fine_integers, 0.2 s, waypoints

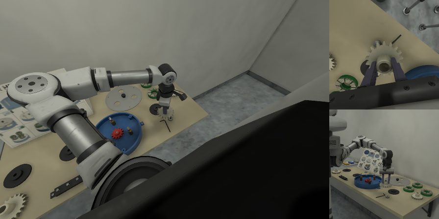R 565 -217 123, 1 0 -100, -78 63 -1, 34. Base. Camera 236 -35 603, 54 -29 -79, -47 -88 0
56461,-21732,12266,-13469,28335,-73,3415,0,0,0

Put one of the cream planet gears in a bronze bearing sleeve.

56665,-16288,13086,-13256,28501,17,41,4,1,1
